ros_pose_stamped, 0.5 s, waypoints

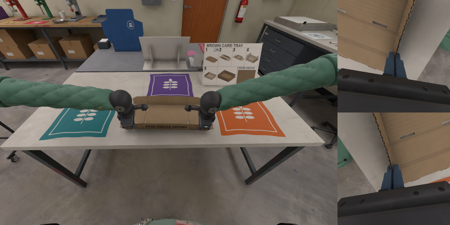R 575 -168 45, 19 0 -98, 98 -9 19, 2. L 582 190 46, 19 0 -98, -98 -5 -19, 2. Base. Head 0 45. Camera 143 0 588, 70 0 -71, 0 -100 0
right_pose: {position: {x: 0.5746, y: -0.1676, z: 0.0448}, orientation: {x: 0.733, y: 0.673, z: 0.071, w: 0.065}}
right_gripper: {position: 0.0023}
left_pose: {position: {x: 0.5817, y: 0.1898, z: 0.0460}, orientation: {x: -0.721, y: 0.686, z: -0.072, w: 0.065}}
left_gripper: {position: 0.0020}
base: {forward: 0.0000, left: 0.0000, turn_left: 0.000}
head: {pan: -0.001, tilt: 0.784}

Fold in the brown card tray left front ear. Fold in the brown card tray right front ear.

right_pose: {position: {x: 0.5787, y: -0.1683, z: 0.0460}, orientation: {x: 0.708, y: 0.699, z: 0.068, w: 0.068}}
right_gripper: {position: 0.0003}
left_pose: {position: {x: 0.5855, y: 0.1903, z: 0.0467}, orientation: {x: -0.696, y: 0.712, z: -0.069, w: 0.067}}
left_gripper: {position: 0.0004}
base: {forward: 0.0002, left: -0.0001, turn_left: 0.000}
head: {pan: -0.002, tilt: 0.782}
